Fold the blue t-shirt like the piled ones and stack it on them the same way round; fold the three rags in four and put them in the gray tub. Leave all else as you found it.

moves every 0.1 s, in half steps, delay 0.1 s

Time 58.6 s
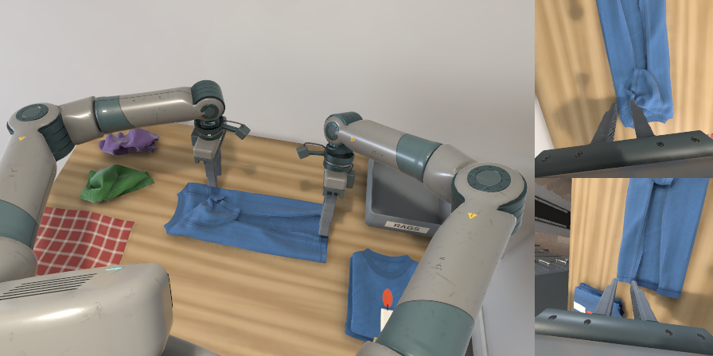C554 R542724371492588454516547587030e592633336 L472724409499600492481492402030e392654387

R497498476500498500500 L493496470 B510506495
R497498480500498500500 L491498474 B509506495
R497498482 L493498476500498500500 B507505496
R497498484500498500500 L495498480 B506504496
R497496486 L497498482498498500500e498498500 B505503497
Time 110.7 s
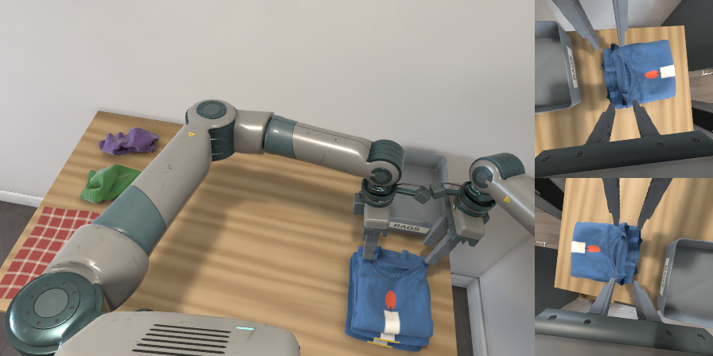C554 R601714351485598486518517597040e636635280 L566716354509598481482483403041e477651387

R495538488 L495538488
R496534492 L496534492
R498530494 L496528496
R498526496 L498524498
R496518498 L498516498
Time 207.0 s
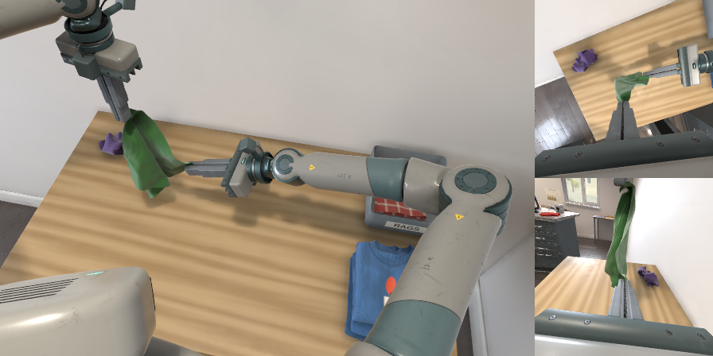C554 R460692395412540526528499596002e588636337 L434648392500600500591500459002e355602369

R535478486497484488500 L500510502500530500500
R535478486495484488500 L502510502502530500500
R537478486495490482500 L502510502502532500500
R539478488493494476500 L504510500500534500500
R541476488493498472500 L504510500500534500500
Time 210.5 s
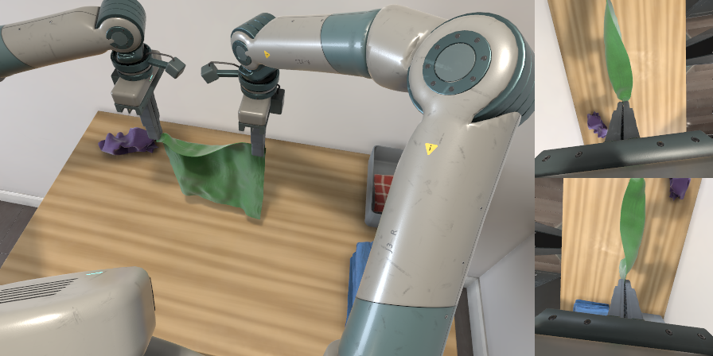C554 R501665386500600500518500598002e553565326 L446665396500600500482500402002e365615377

hold
hold
hold
hold
hold
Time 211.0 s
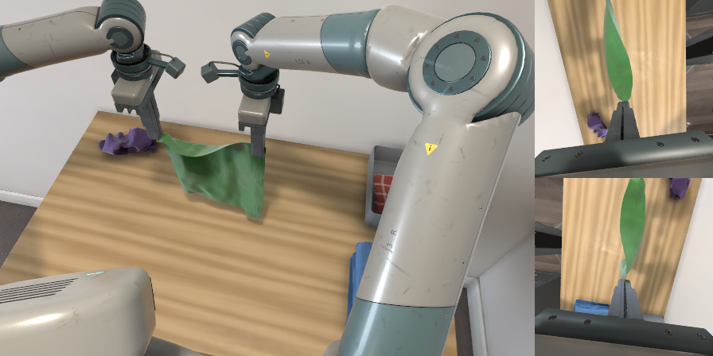C554 R501665386500600500518500598002e553565327 L446665396500600500482500402002e365615377

hold
hold
hold
hold
hold
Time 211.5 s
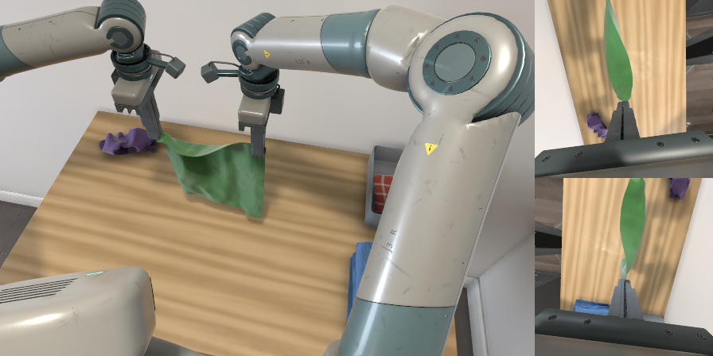C554 R501665386500600500518500598002e553565327 L446665396500600500482500402002e365615377

hold
hold
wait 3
R504502492 L500502492
R509506486 L501506488
R513510483 L503510486
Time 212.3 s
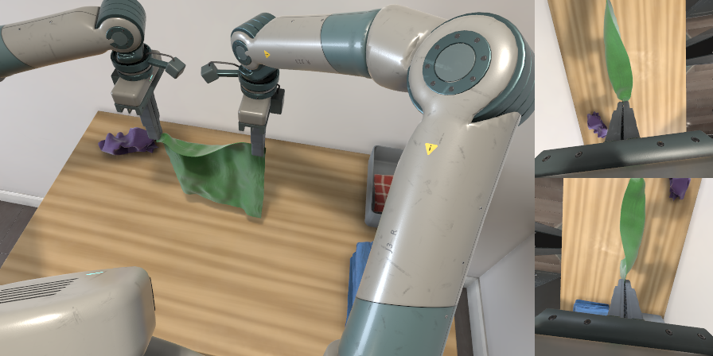C554 R501665386500600500518500598002e553565326 L446665396500600500482500402002e365615377

R513510483 L503510484
R513510483 L503510484
R513510483 L503508484
R513510483 L501508484
R513510483e522514503 L501510484
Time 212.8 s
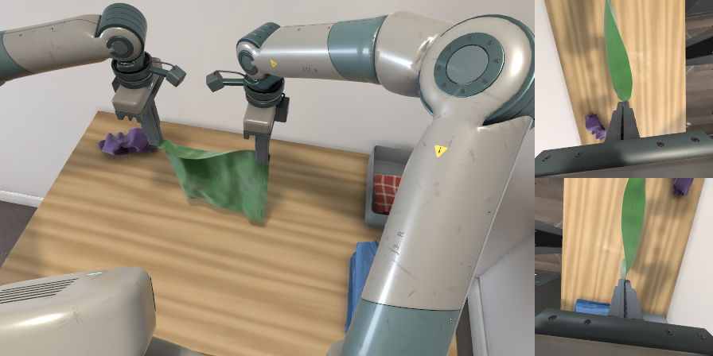C554 R503668383500600500518500598002e556565325 L446668394500600500482500402002e364616377

R513510483e528520505 L501510484
R511508484e530522507 L503510486
R509506488
hold
hold
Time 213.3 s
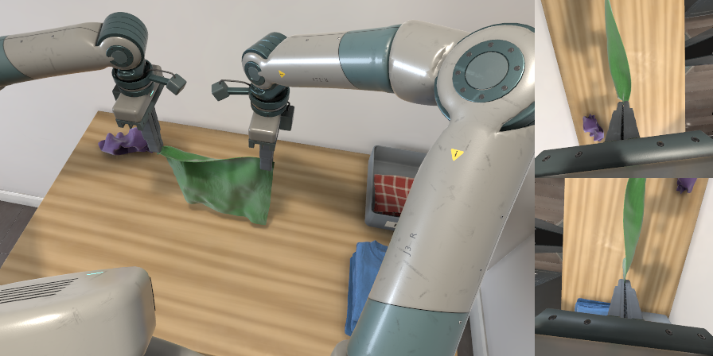C554 R505670380500600500518500598002e561567325 L446670391500600500482500402002e364617377

L500498496
hold
hold
R502500496
hold
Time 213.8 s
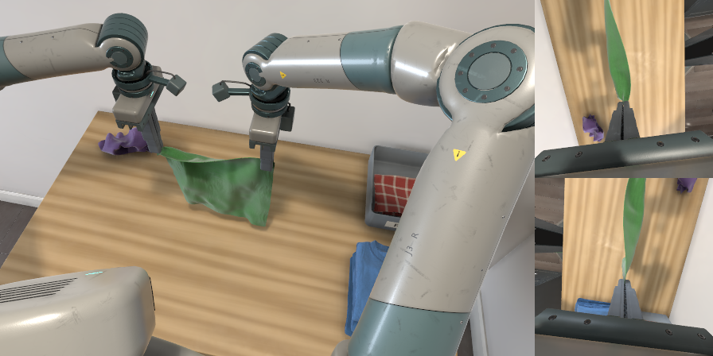C554 R506670380500600500518500598002e561567325 L446670391500600500482500402002e364618377

L502498496
hold
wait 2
R502504502 L502504502
R504512508 L504512508
R507520514 L503520516
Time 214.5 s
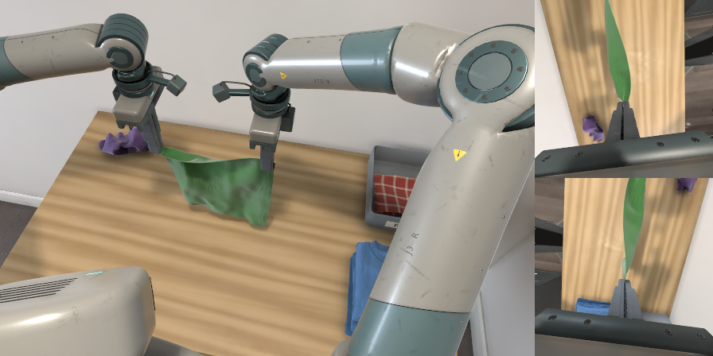C554 R506670380500600500518500598002e561567325 L446670391500600500482500402002e364618377

R509524520 L505524520
R509526524 L505526524
R509528526 L505528528
R511532531498500500500 L507532532498500500500
R512536537 L508536536
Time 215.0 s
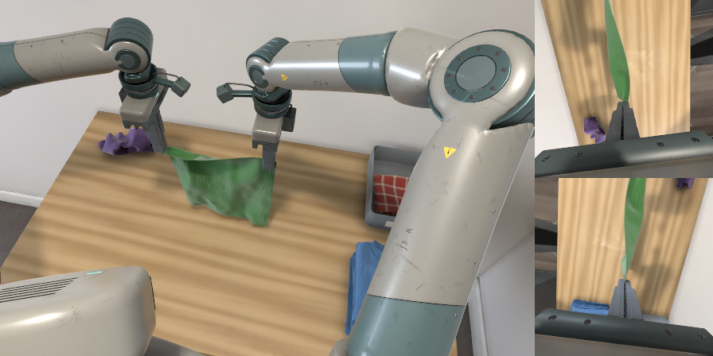C554 R507676385500600500518500598002e561572329 L447676396500600500482500402002e365621378

R512542545496500502500 L510540544496500500500
R512546551496500502500e506576548 L512544551496500502500
R514548555494500502500e504584550 L513546557496500502500
R513550557 L515548559496500502500
R513548557496500502500 L513548557496500500500
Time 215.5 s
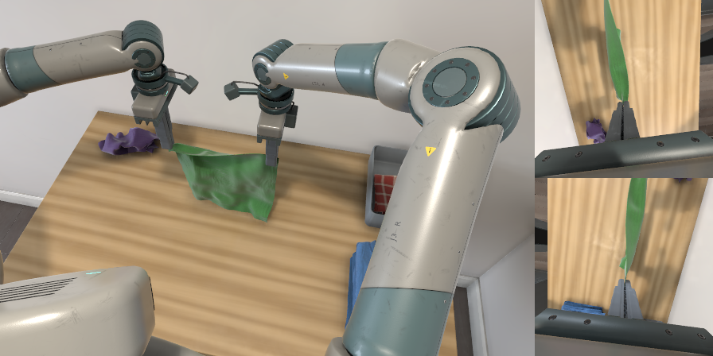C554 R509684395499600496518504598002e561583337 L448684406499600496482496402002e369626381

R512546553496500502500 L512546553496500500500e537520514
R512542549496500502500 L510542548496500500500
R510540546496500500500 L510538546496500502500
R512538545496500500500 L510536544
R510536542496500500500 L512536543498500502500
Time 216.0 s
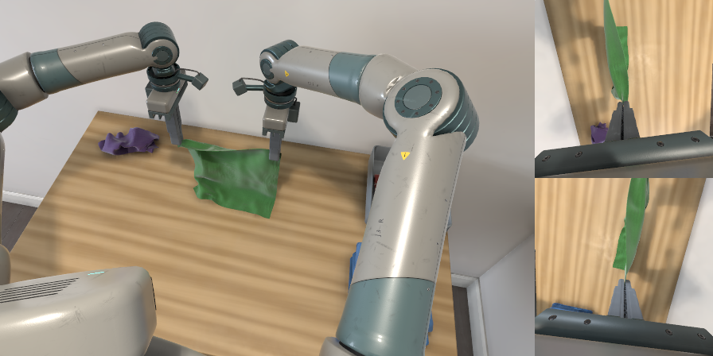C554 R511694406498600492518508598002e557597345 L450694417499600492482492402002e375630383

R510536541 L510536541498500500500
R510534539498500502500 L510534539496502500500
R510534537496500502500 L508532538496500500500
R508532536 L510532537496500502500
R508532534496500500500 L508532534496500502500
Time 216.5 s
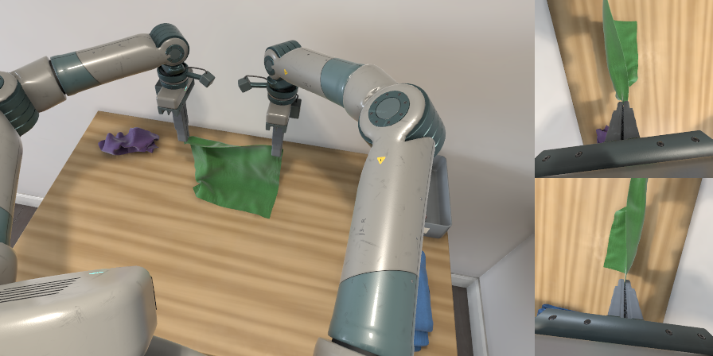C554 R513702415498599489518511598002e552608350 L452702427499599489482489402002e383635385

R507530530 L509528530
R507520520498500500500 L505518520
L504508510500500500500
hold
hold
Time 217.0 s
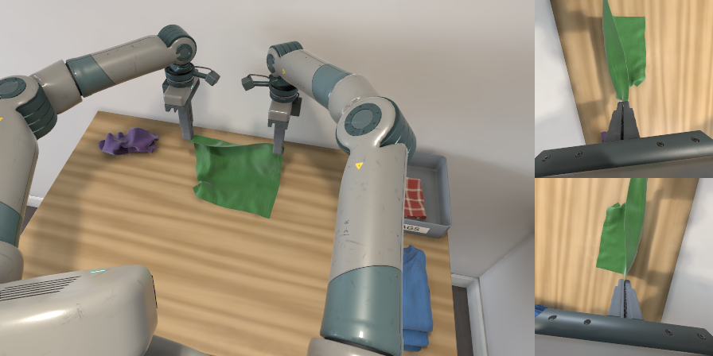C554 R514708422498599486518514597002e546618354 L453708433498599487482486403002e389638387

hold
hold
hold
R502498498 L502498498
R506498508508500498500 L506498506508500498500
R509498518516500497500 L509498518516500497500
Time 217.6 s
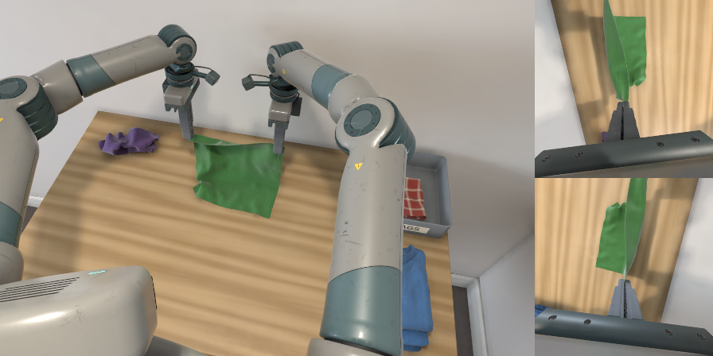C554 R514708422498599487518514597002e546618354 L453708433498599487482487403002e389638387

R515498527524500495500 L513498527524500495500
R515498531526500495500e522492493 L515496531526500495500
R517498531526498495500e522496495 L517496531526500495500
R515498533526500495500 L519498533526500495500
R517498533526500495500 L517498533526500495500
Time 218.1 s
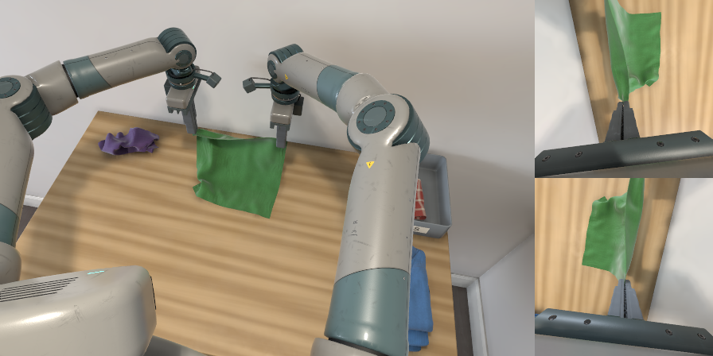C554 R516708428501600503518497598002e550614352 L456708439501600503482503402002e387637386

R515496533526500495500 L515498533526500495500
R515496531526500495500 L515496533526500493500
R515496529524500495500e514498495 L515496531526500493500e494500500
R511496519518500497500e512506499 L511496521
R506496510
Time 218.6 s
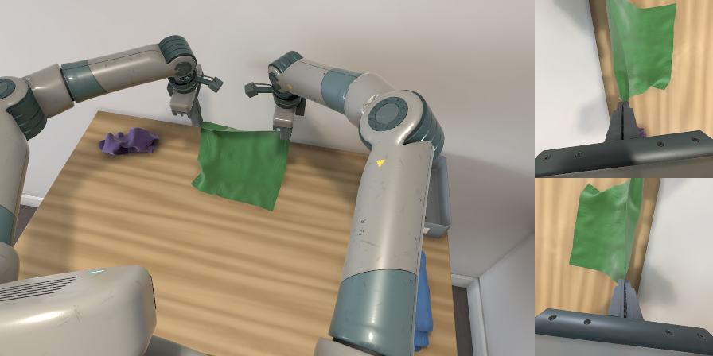C554 R519708435504598521518479596002e554611351 L459708447504598521483522404002e384638386

hold
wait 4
R502498496
hold
R502498494
hold
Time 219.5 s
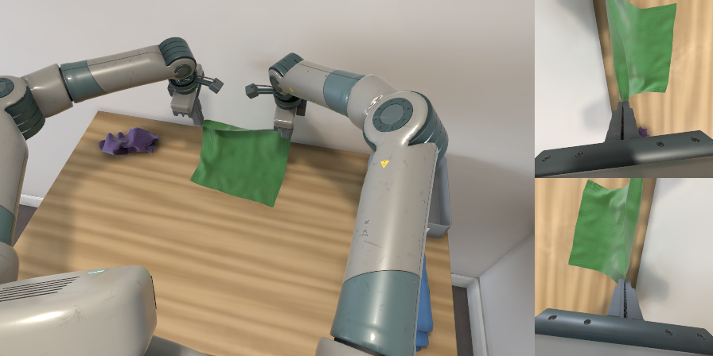C554 R520708436504597523518476595002e555611350 L459708447505597523483524404002e384637386

R502498496
hold
hold
hold
R501504488502502500500 L502512498502502502500
R499508480504504500500e514510499 L502524498502504502500
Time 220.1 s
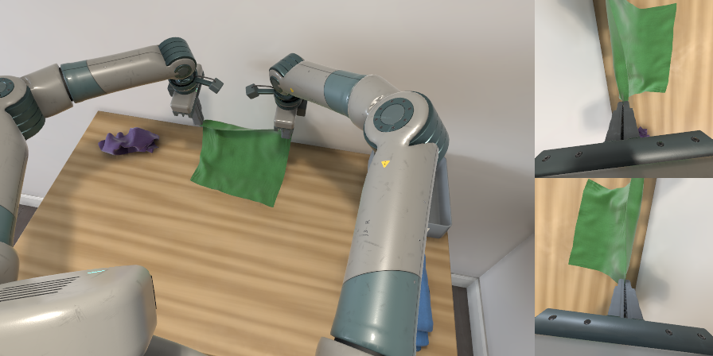C554 R520708436504597524518476595002e556611350 L459708447505597523483524404002e384637386

R497514472504506500500e522514495 L502536496502506502500
R495518470504506500500 L502536496502506502500
R494522466504506500500 L504536496500506502500
R494524466504504500500 L504536496500506500500
R494528464506504502500e522514495 L502536494500506500500
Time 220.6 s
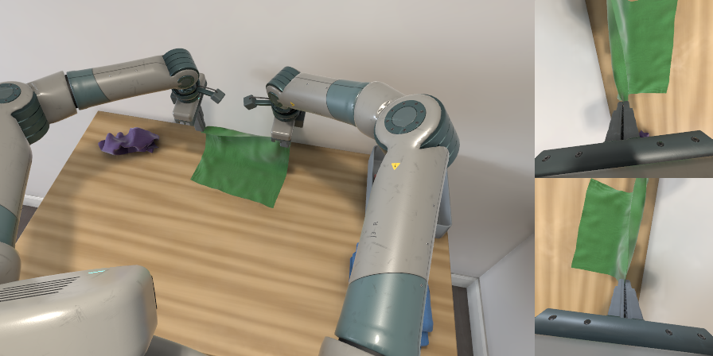C554 R519712431505596526521473594002e559611349 L460715447504597524479524405002e384641386

R494532462508506502500e526522495 L498536492500506500500
R490536459510506500500e526526495 L497534486500506502500
R490538459510506500500e524532497 L497536480500506502500
R488538457510506500500e524536497 L495534476500506502500
R488538457510506500500e522534497 L493534472498506502500
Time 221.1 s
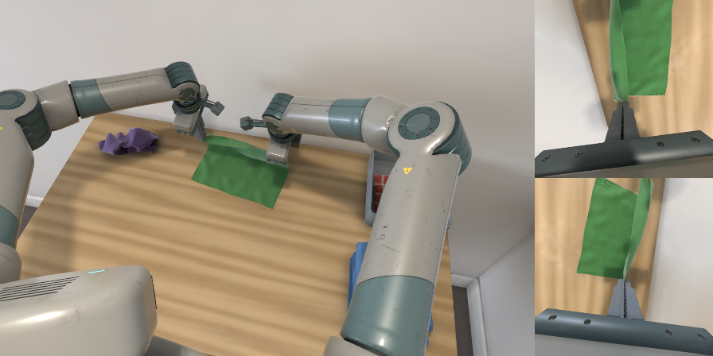C554 R517719423506595532525468591002e564613348 L459723445504597523474524406002e384645385

R488538455512506501500e514526499 L491532470496506502500
R488540453512506501500 L492532466494506504500
R486540451512504501500 L490532461492506504500
R484538451512504501500e512540501 L490530458492506504500
R486536453512506501500e518554499 L488526457492506502500
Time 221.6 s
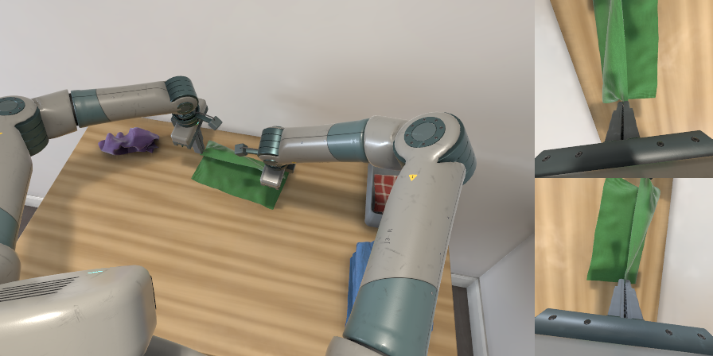C554 R515728415507592539529460587002e568618347 L458731439504598519470520407002e382648384

R486534455512506501500e516554499 L490524458492506502500
R488528457510504498500e512544499 L490520461492504502500
R486524459510502498500e502534502 L490516463490502504500
R488520465510500498500e500528502 L491512470488500503500
R489520471508500498500e496528504 L493512476488500503500
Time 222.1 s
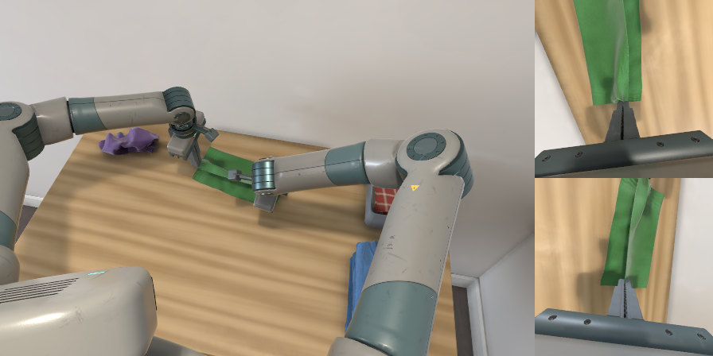C554 R512734406509588546531454583002e571627347 L455735431503599513467513407002e379651383

R493516480508500498500 L497512484490500502500
R497512488506500498500 L498512492492500502500
R498512492506500498500 L500512498494500502500
R500510494506500498500 L502512502496500502500
hold
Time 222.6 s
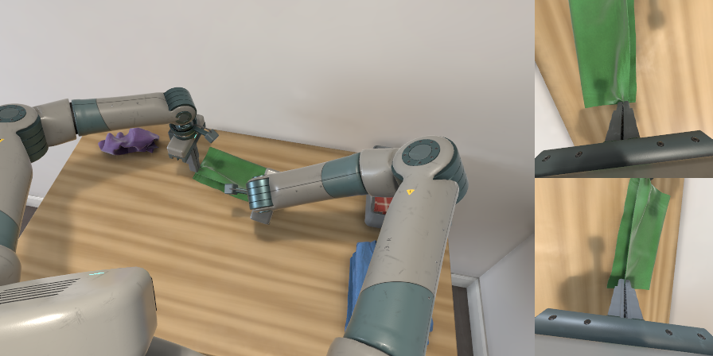C554 R511738403510586551530449580002e571631347 L455738429501600506467506406002e381652384

hold
L500500498
hold
hold
hold
hold
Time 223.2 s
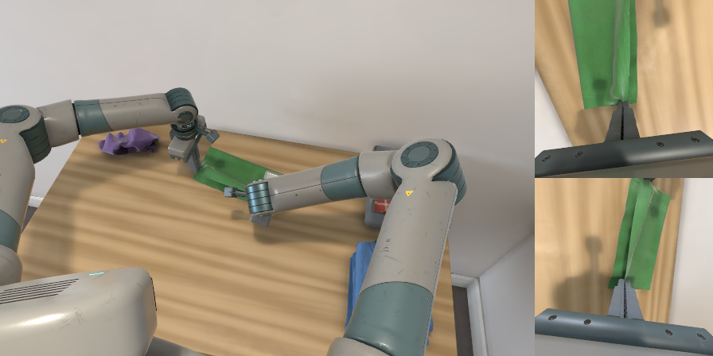C554 R511738403510585552530448580002e571632347 L455740429501600506467506406002e382653384

hold
L498496498
hold
hold
L500498498
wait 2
R496498490500502502500 L500498498500502500500
R493498484502504504500 L500498498500504500500
R491498478502506504500 L500498496
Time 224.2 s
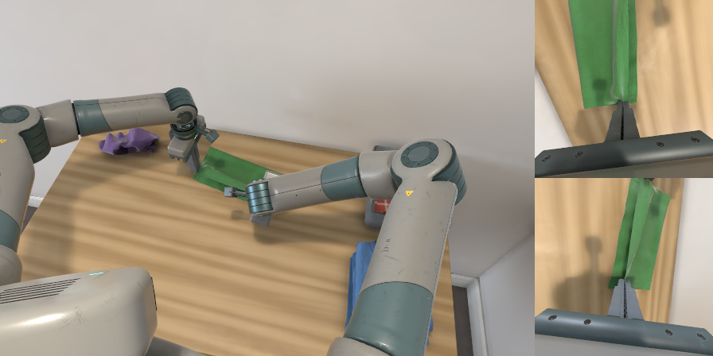C554 R510738402510585552531448580002e571632347 L455740429501600506467506406002e381653384

R493498478502506504500 L500498496500504500500
R493498482502506504500 L500498494500504500500
R495498486500506504506 L498500494500504500510
R496498490 L498500494500502500507
R498498492496504502505 L498498492500502500509
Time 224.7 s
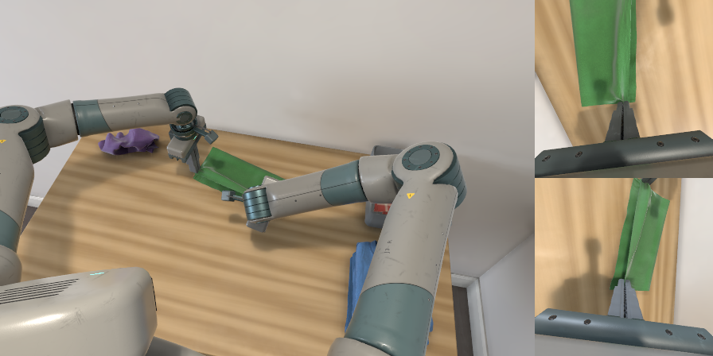C554 R509738399509585552535448578007e571634347 L454740429501600505464506407006e381653384

R498498494496502502500 L498498492
R498496496494500502506 L496496490500500500516e500494500
R498494496494500502500 L496498490
R500490496494500502500 L497496488
R498488492490500502500 L497496488
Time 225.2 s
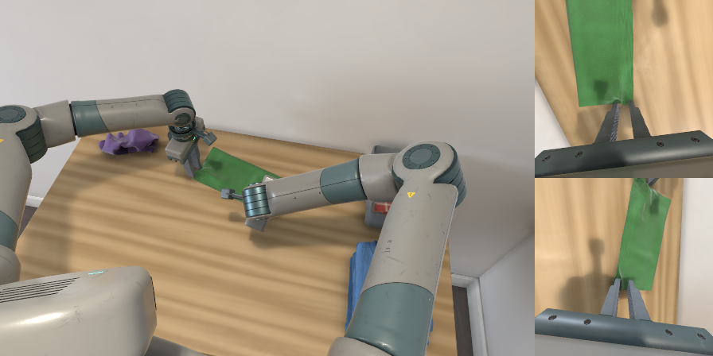C554 R508738398509587549537451579018e571633347 L454740428501600505464506407023e380652383

R497482488486500503500 L497490488500500502503
R495476486482500503500 L496484490
R495470486482500505504e494460500 L496476490
R497460488482504505500e498460498 L496466492
R498454492482508507500e500460496 L496456492
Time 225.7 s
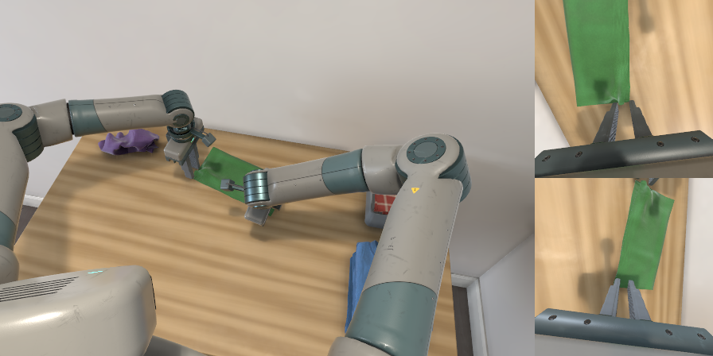C554 R508735396508591540538460583022e571628347 L453738426501600505464505407026e379651383

R500448496482512507500 L498446494
R502448500484514509505 L500442494500500500503
R500454504488522509500 L496440498500498500500
R498462508490532510503 L490440504500494498500
R493468514491540512500 L482440507500492498500
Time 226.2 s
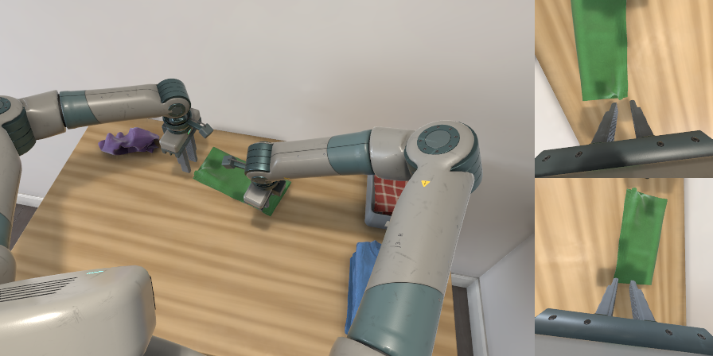C554 R507725396505596528547473584027e572620345 L452728425501600505464505407029e376646383

R487472517491544512503 L471442511500490500503
R483474521493546512500 L463442514502490500500
R479476523493546512504 L457444516502490500500
R477478525493546512500e467504517 L451448520502490498500
R475482527493546512503 L449452522500490500500e472474491
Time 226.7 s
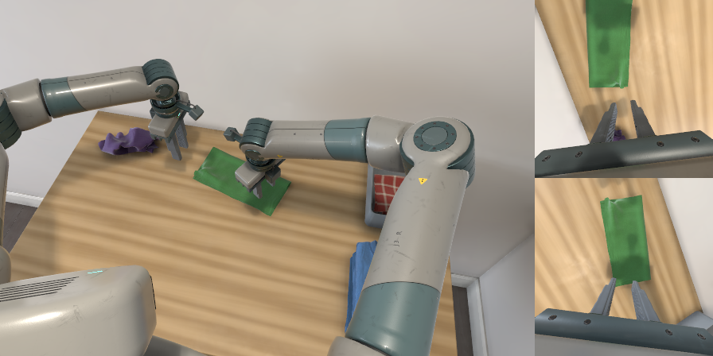C554 R505719400505598521572482567037e569620347 L446716427501600506470506405032e371641382

R475484529493546512500 L449460522500488500500e474476491
R475488529493546512500 L451468520500488500504
R479494527494546510500 L453476520502488500500
R479496527494546508504 L455484518502488500500
R479498527494548506500 L457488516502486498500
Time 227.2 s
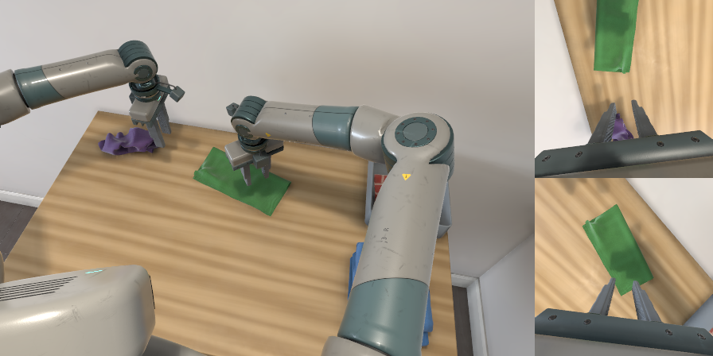C554 R499717406503599514592492539040e563621350 L436708432501600507478507403036e364636379

R479498527494548506500 L457492516502484498500
R479500527496548504500 L457492516502484498500
R481500529496548504504 L457494516500484500503
R481502527494548504500 L459494516500484500500
R481502529494546506500 L461494516500486500504
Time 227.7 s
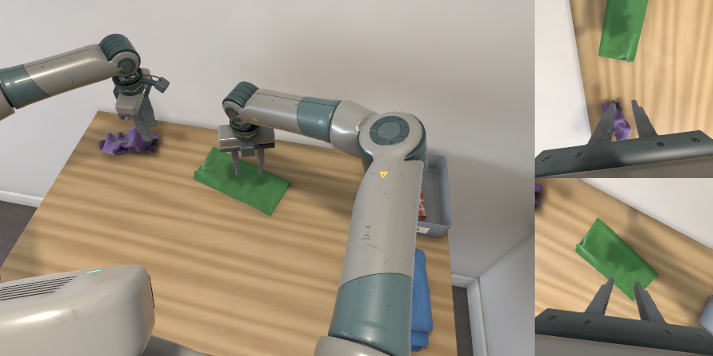C554 R494717412503600508600496506048e554624353 L426707436502600508489508401036e359636376

R481504527494546506500 L463496514502486498500
R481504529494546506504 L465496512502488498500
R479506527494548504500 L476498507502490500500
R481508527494546504500
R487506517498532502500
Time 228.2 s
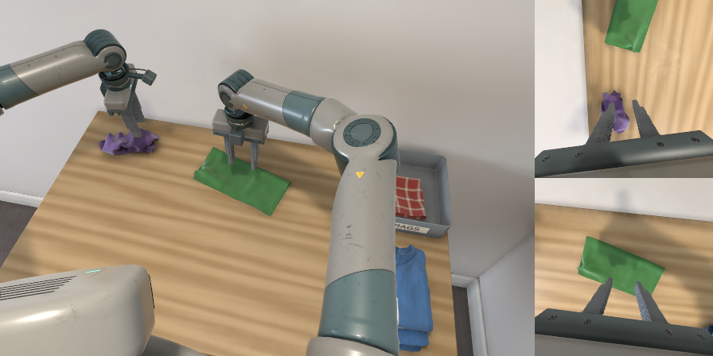C554 R490718419501600501596499472052e544628356 L418707439502600509499509400040e355636374

L500496498500500500500
R498500500
hold
R500496498500500500500
hold
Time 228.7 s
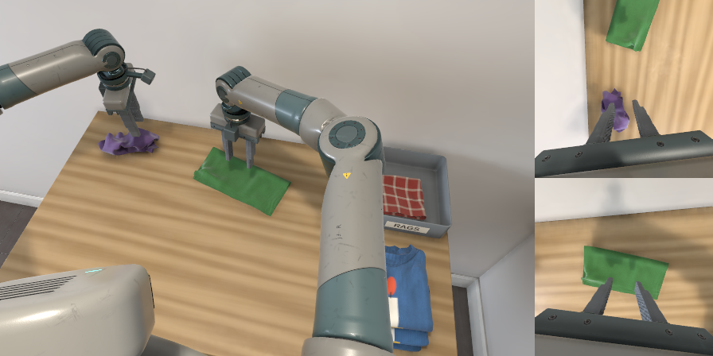C554 R488719421500600500591500459052e540630356 L418706439502600509499509400040e355636374

hold
hold
R502498496 L502498496
hold
L504498494
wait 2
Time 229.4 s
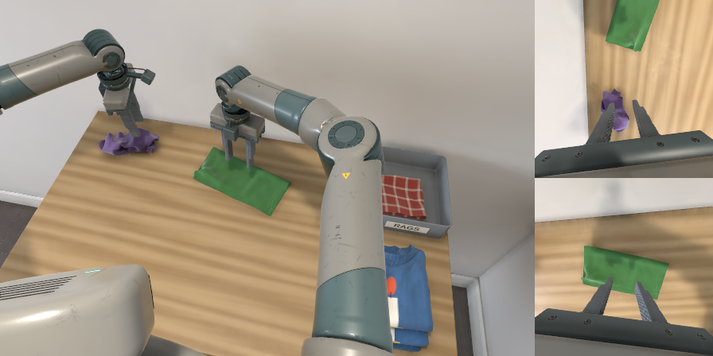C554 R488719421500600500591499459052e540630356 L418707439502600509499509400040e355636374

hold
hold
R502524498500502502500
R502548498500506502500
R502568498500506500500
R502566500502508500500
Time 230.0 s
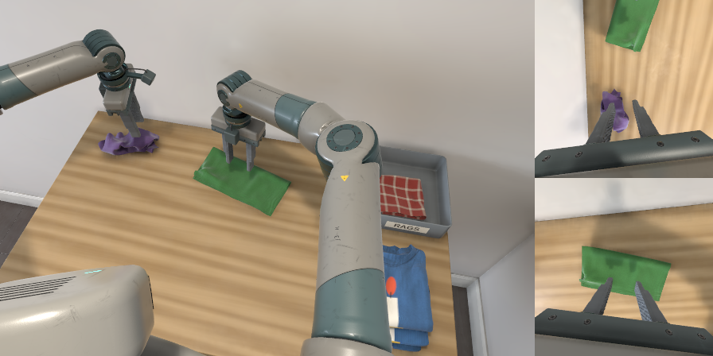C554 R488724421500600499590500457052e540633356 L418707439502600509499509400040e355636374

R502560500
R502552498502506500500
R500544498500504500500
R500538498
R500534498
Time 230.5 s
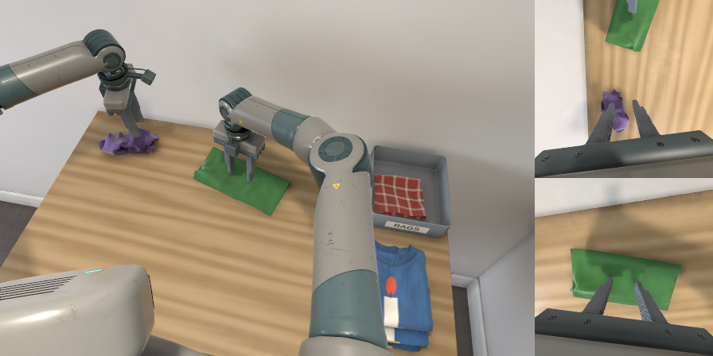C554 R488736422500600500589500454052e538641357 L418707439502600509499509400040e355636374

R502530498
R502524496
R502516496
R502508496
hold
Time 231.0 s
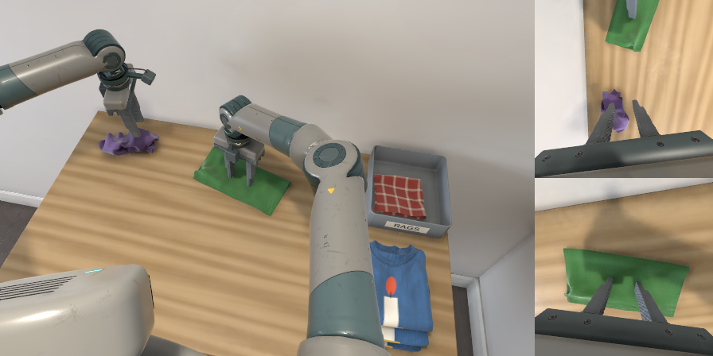C554 R488741422500600500589500454052e536645356 L418707439502600509499509400040e355636374

R502504496500500500492
hold
hold
hold
R502504496500500500493
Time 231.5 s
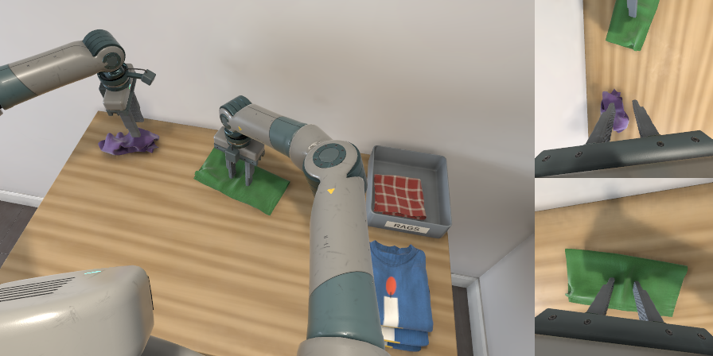C554 R488741422500600500589500454044e536645356 L418707439502600509499509400040e355636374

hold
hold
hold
R502504496500500500491
hold
hold
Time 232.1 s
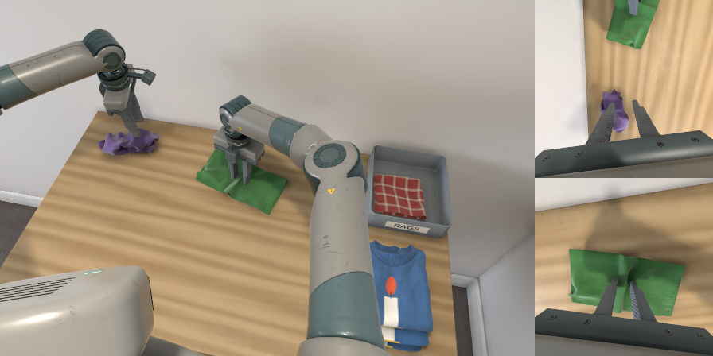C554 R488741422500600500589500454029e536645356 L418707439502600509499509400040e355636374

hold
R502504496500500500493
hold
hold
hold
R502504496500500498492
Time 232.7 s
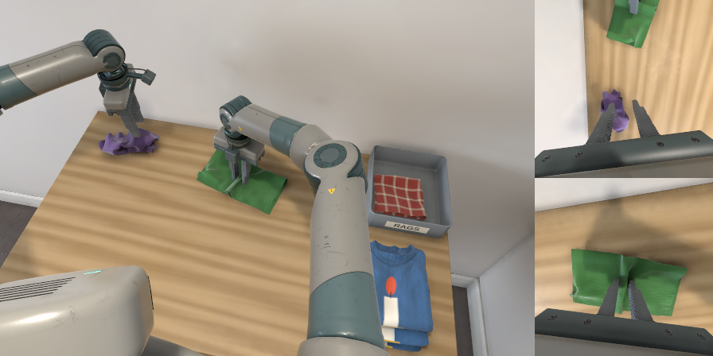C554 R488741422500600500589500454022e536645356 L418707439502600509499509400040e355636374

hold
hold
hold
R502504496500500500494
hold
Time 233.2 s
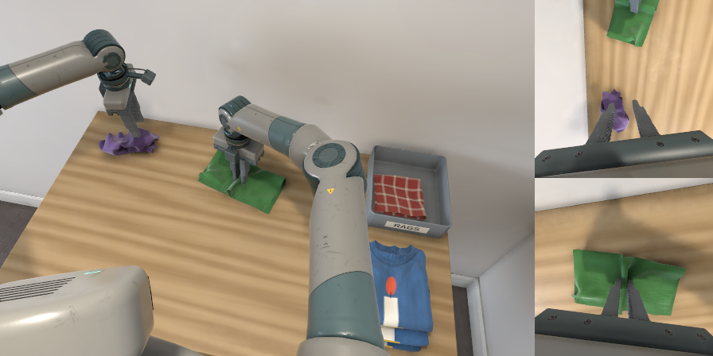C554 R488741422500600500589500454012e536645356 L418707439502600509499509400040e355636374

R502504496500500500494
R502504496500500500494
R502504496500500500495
R502504496500500500495
R502504496500500500495
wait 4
R502490496
R502474496
R504458496
R502446496
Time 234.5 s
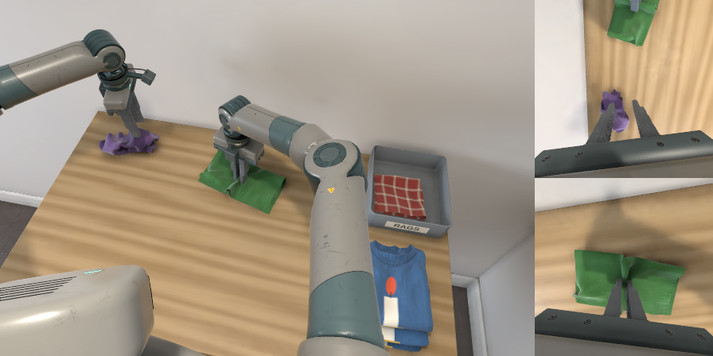C554 R488740422500600500589500454010e536644356 L418707439502600508499508400040e355636374

R502440496
R502434496
R502428496500498500500
R504420496
R504418496
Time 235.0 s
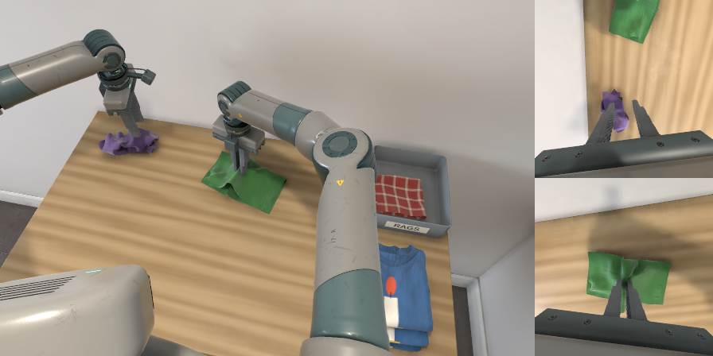C554 R488728422501600501589500454010e539636357 L418707439502600509499509400040e355636374

R508418496502498500500e510452496
R508428494e506452496
R510436494502496500500e506458496
R518446493e512468495
R528454493502494500500e524480493
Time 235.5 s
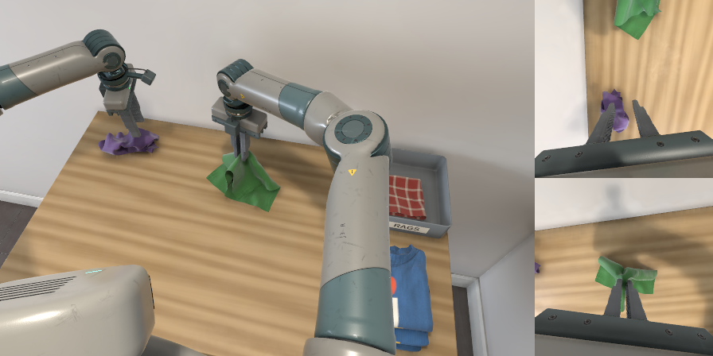C554 R489713421500600502589500455010e542625356 L418707439502600508499509400040e355636374

R546458490502494500500e539480490
R561464489502492500500
R577466487502492500500
R583472486502492500500
R587478484502492498500
